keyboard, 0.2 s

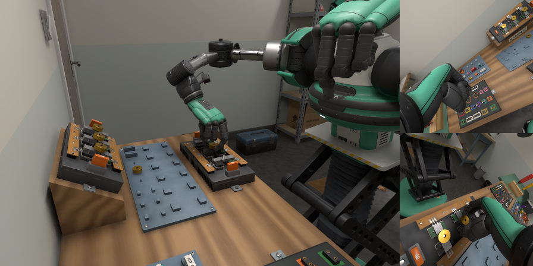R 35 318 699, -1 100 1, 80 1 -60, 30, tips 15 24 124, 24 69 125, 6 68 126, -10 40 66, -21 39 60. L 181 82 355, 0 100 0, 93 0 38, 0, tips 21 -44 81, 17 -48 125, 6 -43 74, -10 -40 66, -22 -38 60. Base. Camera 387, 0 38 93, 100 0 0

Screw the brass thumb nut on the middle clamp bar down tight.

R> x25 thumb 0 5 0 index 0 -4 0 middle 1 -2 0
